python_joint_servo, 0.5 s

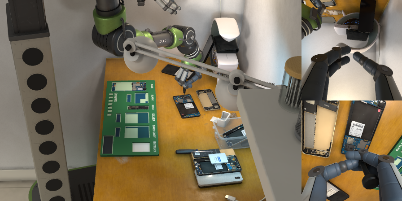R joints -31 1 74 -11 -44 -160, 435 -20 55, -13 -4 -99, -95 -28 14, 0, tips 0 4 125, 12 -2 128, -12 3 128. L joints -18 -31 128 -46 -57 -61, 438 165 302, 71 -29 -64, 35 94 -4, 4, tips 0 11 146, 12 -10 147, -12 -10 147. Torso joints 792. Base. Camera -116 -1398 1054, 23 78 -58, 96 -28 0
right.servo_j([-0.543, 0.026, 1.288, -0.199, -0.776, -2.785])
right.gripper.move(0.000)
right.move_thumb(0.000, 0.004, 0.125)
right.move_index(0.012, -0.002, 0.128)
right.move_middle(-0.012, 0.003, 0.128)
left.servo_j([-0.318, -0.544, 2.238, -0.799, -0.990, -1.056])
left.gripper.move(0.004)
left.move_thumb(0.000, 0.011, 0.146)
left.move_index(0.012, -0.010, 0.147)
left.move_middle(-0.012, -0.010, 0.147)
torso.move(0.792)
base.move(0.000, 0.000, 0.000)

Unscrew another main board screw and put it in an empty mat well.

right.servo_j([-0.570, 0.050, 1.251, -0.500, -0.967, -2.097])
right.move_thumb(0.000, 0.018, 0.112)
right.move_index(0.012, -0.017, 0.119)
right.move_middle(-0.012, -0.009, 0.120)
left.gripper.move(0.005)
left.move_thumb(0.000, 0.012, 0.146)
left.move_index(0.012, -0.011, 0.147)
left.move_middle(-0.012, -0.010, 0.146)
